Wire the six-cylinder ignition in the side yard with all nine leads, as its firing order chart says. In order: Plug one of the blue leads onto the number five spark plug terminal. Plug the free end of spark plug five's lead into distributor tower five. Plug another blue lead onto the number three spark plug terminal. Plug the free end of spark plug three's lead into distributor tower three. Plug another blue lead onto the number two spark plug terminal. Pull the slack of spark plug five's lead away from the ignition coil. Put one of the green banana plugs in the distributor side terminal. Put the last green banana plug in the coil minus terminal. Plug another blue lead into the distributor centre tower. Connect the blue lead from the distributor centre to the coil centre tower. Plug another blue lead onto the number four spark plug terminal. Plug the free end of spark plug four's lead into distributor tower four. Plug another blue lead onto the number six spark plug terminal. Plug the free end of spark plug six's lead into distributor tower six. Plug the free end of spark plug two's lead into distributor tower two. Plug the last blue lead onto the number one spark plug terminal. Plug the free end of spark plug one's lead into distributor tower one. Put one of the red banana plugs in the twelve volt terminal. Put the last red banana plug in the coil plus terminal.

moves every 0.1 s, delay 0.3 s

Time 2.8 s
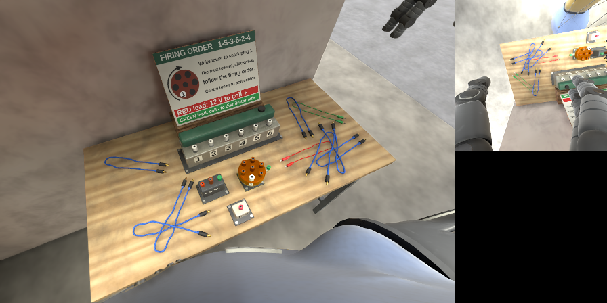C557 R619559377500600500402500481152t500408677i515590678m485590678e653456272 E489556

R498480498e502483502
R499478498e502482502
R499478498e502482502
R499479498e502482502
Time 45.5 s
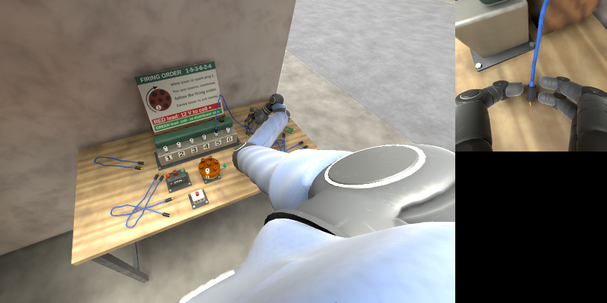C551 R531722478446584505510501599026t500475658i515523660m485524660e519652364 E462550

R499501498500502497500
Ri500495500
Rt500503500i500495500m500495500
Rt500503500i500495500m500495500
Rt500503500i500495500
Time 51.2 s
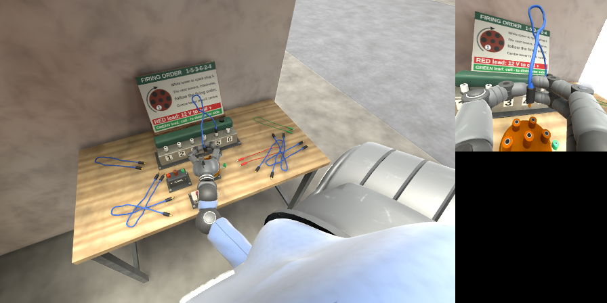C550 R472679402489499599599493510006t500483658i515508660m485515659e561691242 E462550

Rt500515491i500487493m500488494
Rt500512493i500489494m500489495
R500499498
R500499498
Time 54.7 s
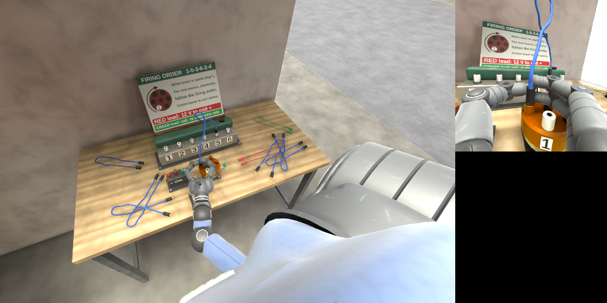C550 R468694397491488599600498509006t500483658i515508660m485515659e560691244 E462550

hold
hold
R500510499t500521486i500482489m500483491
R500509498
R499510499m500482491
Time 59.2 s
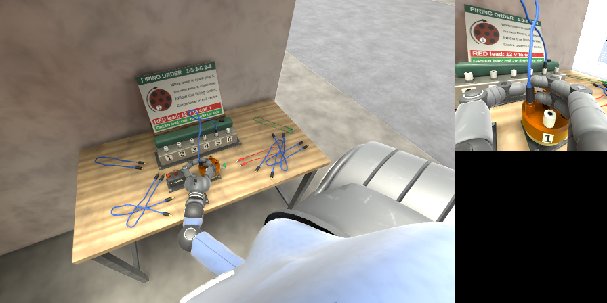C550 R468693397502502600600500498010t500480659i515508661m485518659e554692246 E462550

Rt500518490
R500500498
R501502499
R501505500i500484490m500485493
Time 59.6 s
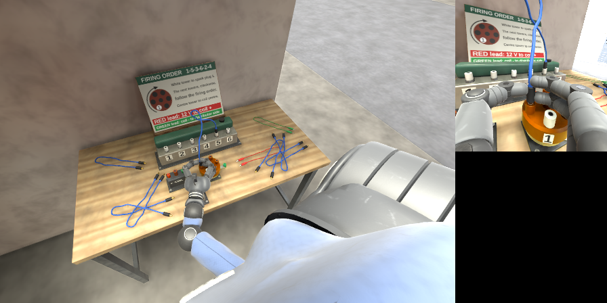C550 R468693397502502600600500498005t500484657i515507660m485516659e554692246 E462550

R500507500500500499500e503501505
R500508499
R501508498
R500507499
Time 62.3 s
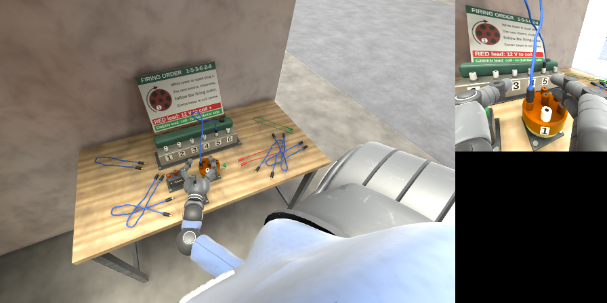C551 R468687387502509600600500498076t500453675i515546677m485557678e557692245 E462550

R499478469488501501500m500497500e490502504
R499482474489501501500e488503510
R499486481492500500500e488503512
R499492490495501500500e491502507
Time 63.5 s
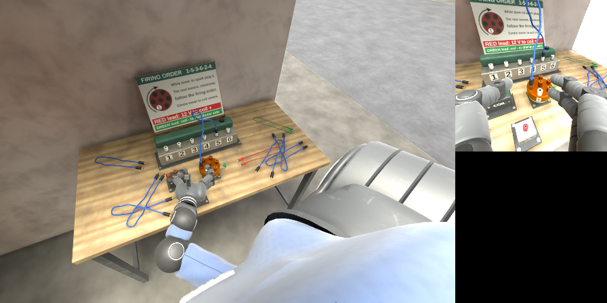C550 R467676370501535594600500499070t500453675i515546677m485546677e552693248 E462550

R455508520493486497500e473502508
R454508520493485496500e474502517
R454508519492485496500e479502531
R454509520491484495500
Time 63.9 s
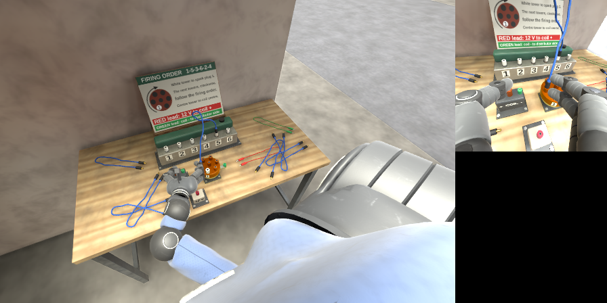C550 R448680378486544589599497517070t500453675i515546677m485545677e541694251 E462550

R455509520491484494500
R455508519490484493500e480499552
R457508519488484492500e476496558
R459508519487484490500e468492555
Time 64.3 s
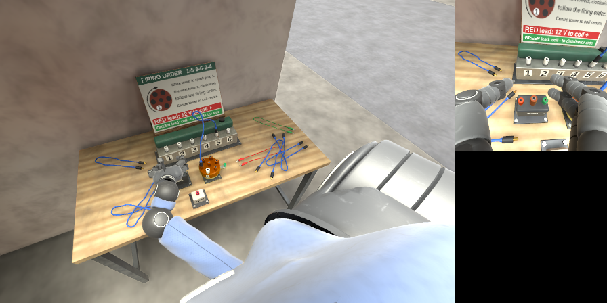C550 R430685386473555579593493536070t500453675i515546677m485545677e530694265 E462550

R460508517486484489500e464487559
R461508516485484488500e466482567
R463510517486484486500
R465512518488484485500
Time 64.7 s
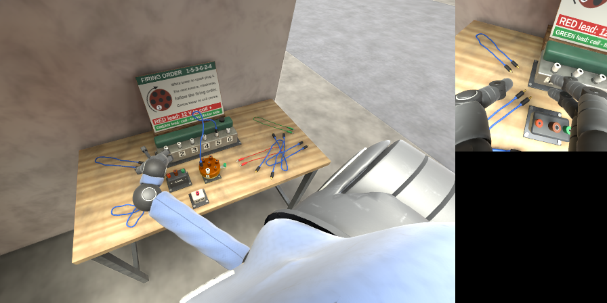C551 R411690394466571561581489558070t500453675i515546677m485545677e517690290 E462550

R467513519488484485500
R468514518489484485500
R468516518490484485500
R469518517491484485500
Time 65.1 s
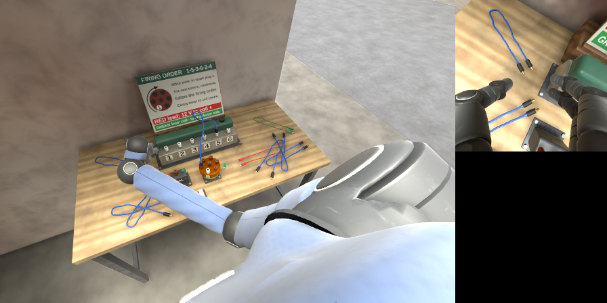C551 R395697402472588539563486577070t500453675i515546677m485545677e504680317 E462550

R471519516492485485500
R473518516492486485500
R478515514494488488500
R484510510496491492500
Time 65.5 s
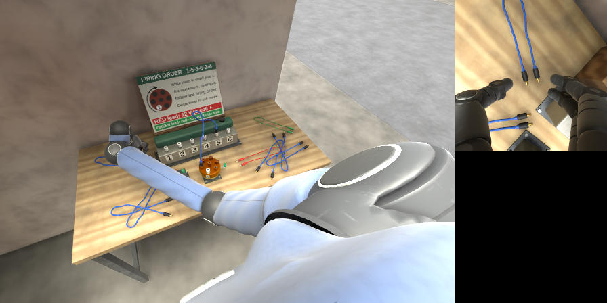C551 R382706410488597520539487591070t500453675i515546677m485545677e484666327 E462550

R492504504498495496500
R498499500
hold
hold
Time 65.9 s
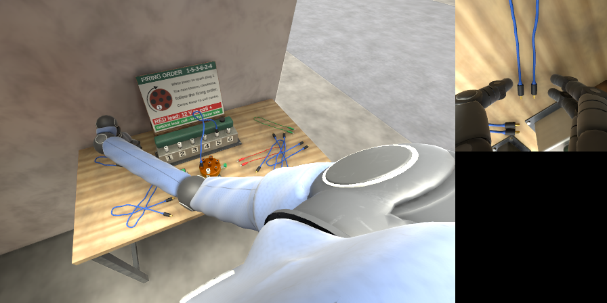C551 R375712416502600510523490597070t500453675i515546677m485545677e471655332 E462550

R501499504500499500500
R503500510500498500500
R505500515501497500500
R506501518501497500500
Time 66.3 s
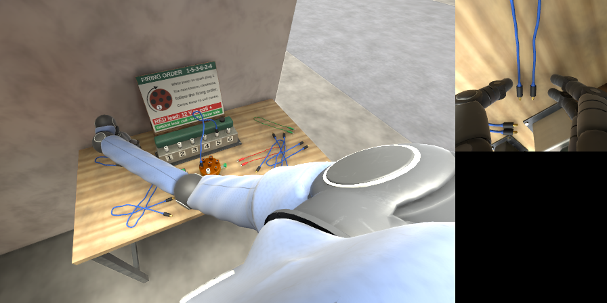C551 R374713417502600509521490597070t500453675i515546677m485545677e470655332 E462550

R505505515500498500500
R503510509
R502511502501499500500
R501509499
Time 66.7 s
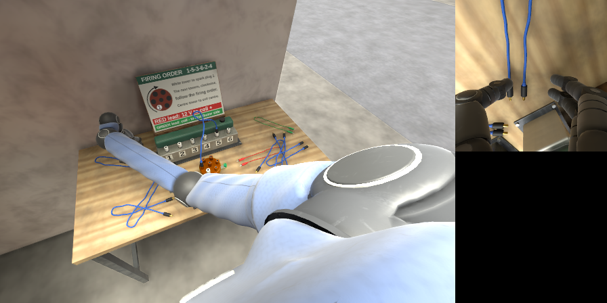C551 R377714424502600510518490598070t500453675i515546677m485545677e469653334 E462550

R501507499
R500504498
R500501494
R500499489
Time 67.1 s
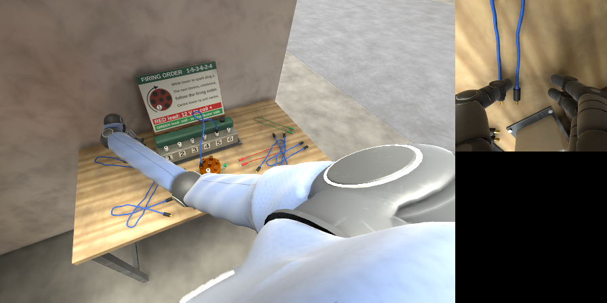C551 R377719425502599510516490598070t500453675i515546677m485545677e468653332 E462550

R500499486
R501499484
R502499483
R503499483
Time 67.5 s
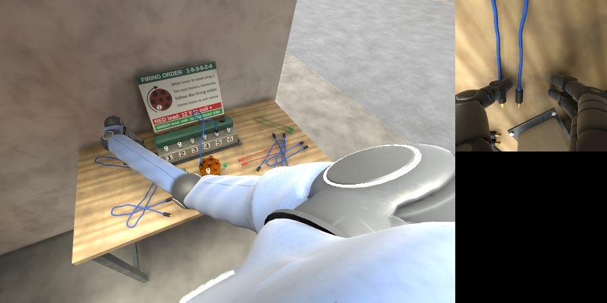C551 R377720422502599510517490598070t500453675i515546677m485545677e470656330 E462550

R503499485t500499500
R502497487
R501491492
R500485497
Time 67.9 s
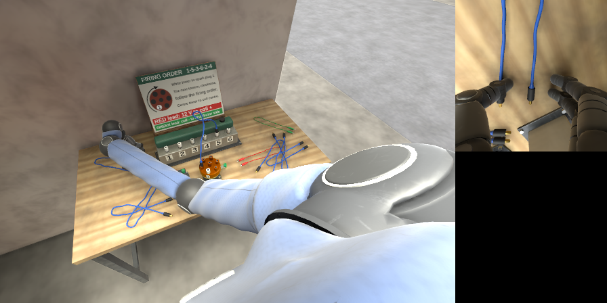C551 R378720416502599510517489598069t500454675i515546677m485545677e474660328 E462550

R500488499
hold
hold
hold
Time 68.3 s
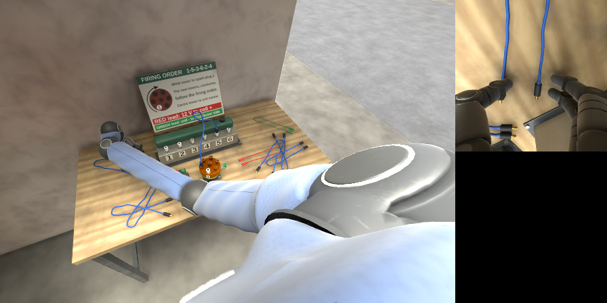C551 R378716413502599510517489598070t500453675i515546677m485545677e476660329 E462550

R502499501498500501500t500506492i500491487m500492487
R505500504496501501500t500511487i500487484m500488484
R507501507495501501500t500512485i500488486m500489486
R507502508495501501500t500509490i500490493m500490493
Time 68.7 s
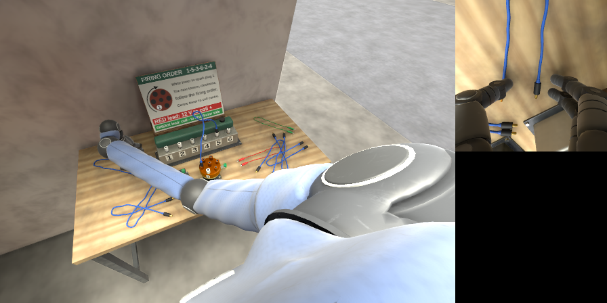C551 R379717414501600508517492598061t500456672i515540671m485540671e475660329 E462550

R506507506496501500500t500505495i500490498m500490498
R504510503497500500500i500494499m500494499
R502511501498500500500t500502500i500495500m500495500
R501510499t500505500m500497500
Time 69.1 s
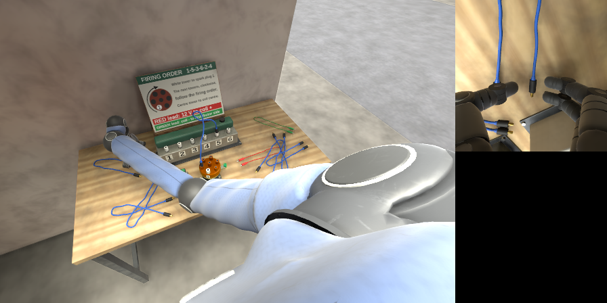C551 R381719417500600501518499598039t500468659i515529661m485529661e473658330 E462550

R501508499t500503500i500500499m500500499
R501506499t500506498i500497498m500497498
R500504499t500502500i500499500m500499500
R500503498t500503498i500497499m500497499
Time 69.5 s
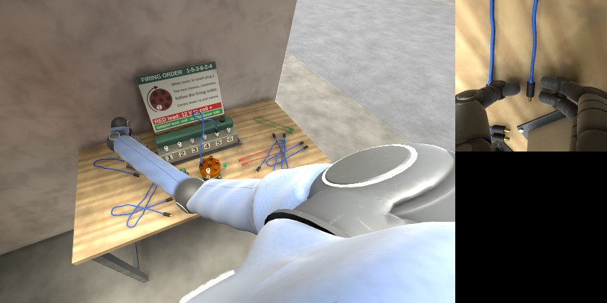C551 R382724417500600499518501598030t500472659i515524660m485524660e471658329 E462550

R500502498t500507497i500493498m500493498
R500501499t500501500i500499500m500499500
Rt500499502i500502501m500502501
R500499498i500505503
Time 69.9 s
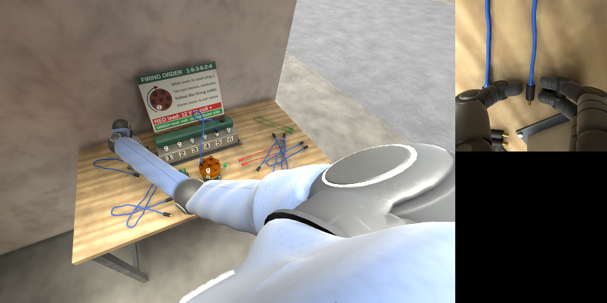C551 R382726417500600499518501598024t500476657i515522659m485522659e471658328 E462550

Ri500505502m500504502
Rm500504502
Rt500505500i500498501m500498501
R500500498t500506500i500496501m500496501
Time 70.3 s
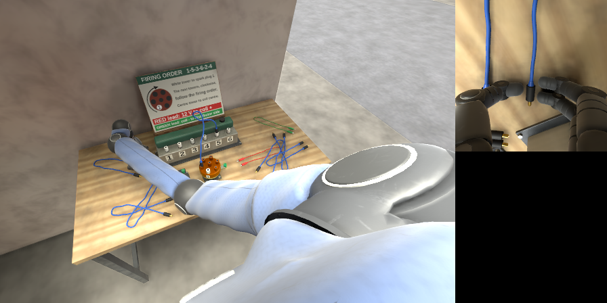C551 R382726418500600500518500598025t500475658i515522659m485522659e471658328 E462550

R500501497500501500500
Rt500504500i500496500m500495500
Ri500496500m500495500
Rt500502500i500496500
Rt500498500i500496500m500501500
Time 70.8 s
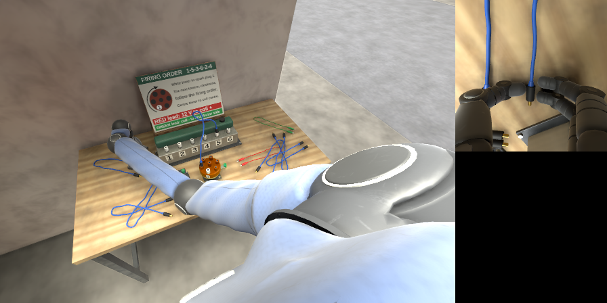C551 R381726417500600500519500598015t500481658i515519660m485519660e471658328 E462550

Ri500496501
R501502498i500496501
Ri500496501m500501501
Ri500496501
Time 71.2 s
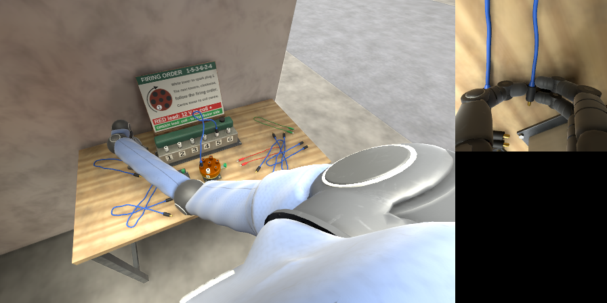C551 R381726417500600500519500598012t500481658i515514659m485517659e471658328 E462550

Ri500496501m500501501
Ri500496501
Ri500496501
R500500497t500502500i500499500m500499500
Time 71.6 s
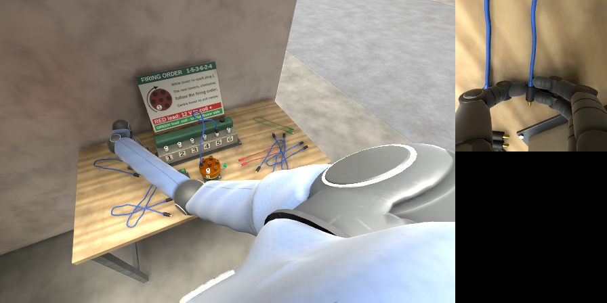C551 R382726417500600500519500598012t500480658i515511659m485517659e471658328 E462550

R500497497t500506498i500497498m500496499
R500493498t500510495i500494496m500493497
R501487499t500509496
R501484499t500507497i500495497m500495498
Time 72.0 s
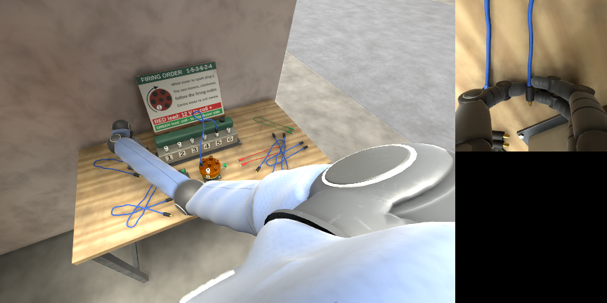C551 R382726417500600500519500598010t500481658i515510660m485517659e471658328 E462550

R500485499
R500488499
R500493499
R500497499
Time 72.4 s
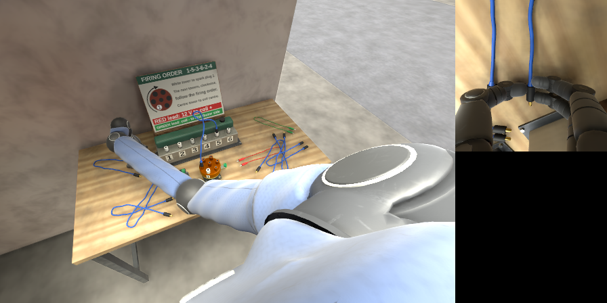C551 R382721417500600500519500598008t500482658i515509660m485516659e472658329 E462550

hold
hold
R501490505506503502500t500508497i500493497m500494498
R503481513512506503500t500512494i500490495m500491496
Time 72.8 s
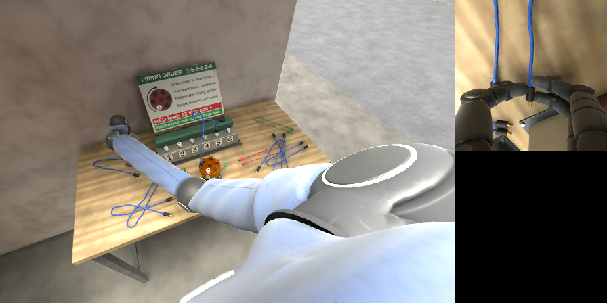C551 R382719417500600500519500598008t500483658i515510660m485516659e473658330 E462550

R505473519516509505500
R505467524520512507500t500513493i500488494m500489495
R505466525522513508500t500514492
R505465526523513509500t500515491i500487492m500487493
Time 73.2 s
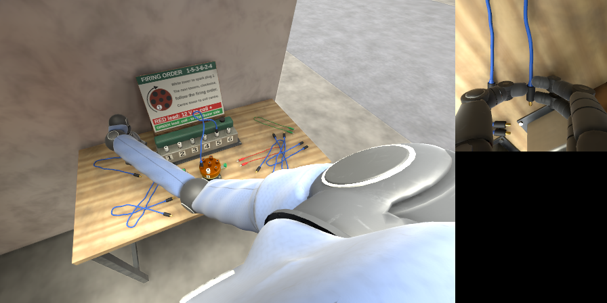C551 R383714421497599512525489596007t500483658i515509660m485516660e479661331 E462550

R505464526523513511500t500517490i500485491m500485493
R506464525523513513500e509512486
R507465523523512515500e507516478
R508464521523512516500e509518475
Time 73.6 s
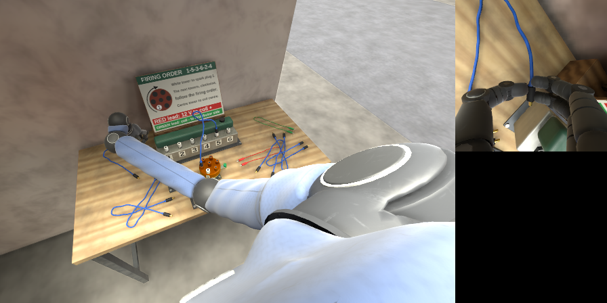C551 R385697436489587548549463579005t500484658i515509660m485516660e488665333 E462550

R511465517523512519500e514521471
R514467510522511521500e520522468
R521471497521509520500e528524468
R528476486521508517500e535524470
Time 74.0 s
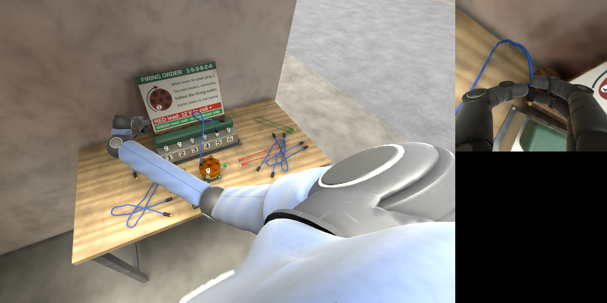C551 R388682445482566573569455557005t500484658i515508660m485516660e493673323 E462550

R534481479522508511500e538521475
R537484477522508506500
R538487477521507502500
R540490477520507500500
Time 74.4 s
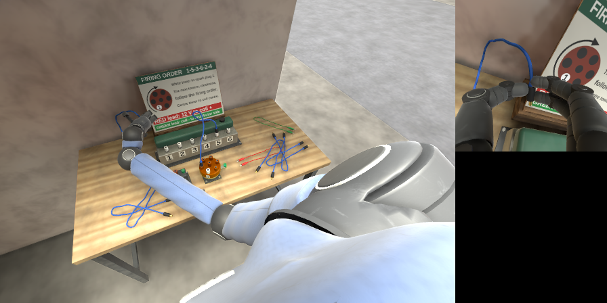C551 R398670444479536591586463535005t500484658i515508660m485516660e507683310 E462550

R541491477519507502500e534510487
R542492477516507504500e533509487
R544495478511507508500e530508483
R544499477507506512500e528507479
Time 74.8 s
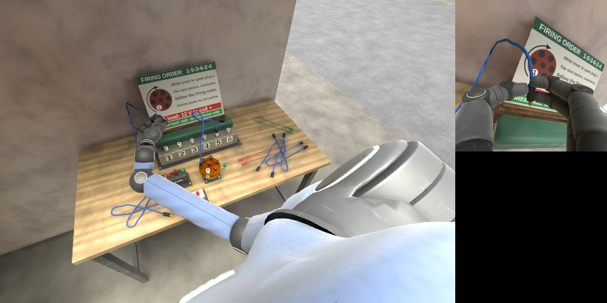C551 R416664434488507599590458514005t500485658i515508660m485516660e523688303 E462550

R544503477502504517500e526507474
R543506479497504521500e523507470
R541512481494504522500e519506469
R537519485494504520500e518504472
